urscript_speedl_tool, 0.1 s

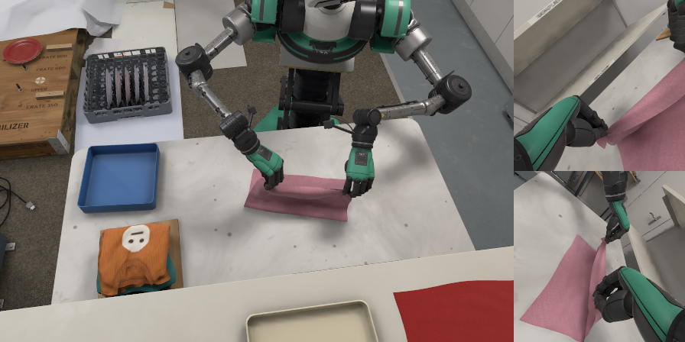R 49 985 594, -4 99 -14, 95 0 -30, 0, tips 14 47 120, 21 58 125, 4 57 124, -12 54 122, -28 55 110. L 283 994 558, -4 97 -26, 15 26 95, 0, tips 13 -44 124, 22 -49 125, 1 -50 127, -13 -47 122, -28 -49 109. Base. Camera 1093, 1 85 53, 100 -2 0

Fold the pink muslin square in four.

speedl(in_tool([-0.074, 0.010, -0.045, 0.01, -0.11, 0.07]), a=5) # right
rq_move(255) # right
set_thumb([0.000, 0.000, 0.000]) # right
set_index([0.000, 0.000, 0.000]) # right
set_middle([0.000, 0.000, 0.000]) # right
set_ring([0.000, 0.000, 0.000]) # right
set_little([0.000, 0.000, 0.000]) # right
speedl(in_tool([0.004, -0.071, -0.021, 0.00, 0.00, 0.00]), a=5) # left
rq_move(254) # left
set_thumb([0.000, 0.000, 0.000]) # left
set_index([0.000, 0.000, 0.000]) # left
set_middle([0.000, 0.000, 0.000]) # left
set_ring([0.000, 0.000, 0.000]) # left
set_little([0.000, 0.000, 0.000]) # left
set_base([0.000, 0.000, 0.00])
